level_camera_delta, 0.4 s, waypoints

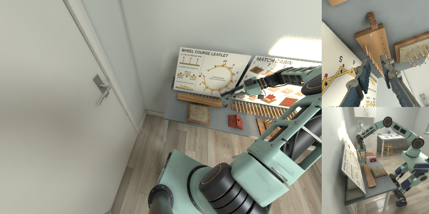R 425 565 452, -66 74 14, -28 -7 -96, 24. Camera 649, 0 84 54, 100 0 0

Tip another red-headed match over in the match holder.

R510516506508493502500
